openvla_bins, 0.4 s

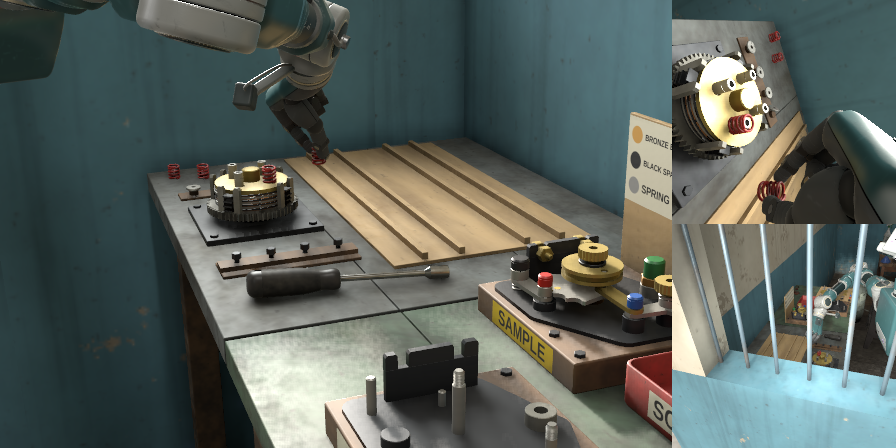R -28 -101 1239, 38 71 59, -60 -30 74, 5, tips 16 32 124, 16 60 126, 6 44 67, -10 42 60, -22 41 54. Base. Camera 411, -3 -94 -33

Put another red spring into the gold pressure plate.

78 120 156 126 92 116 0 128 128 128 128 128 128 128 128 128 128 128 128 128 128 128 128 128 128
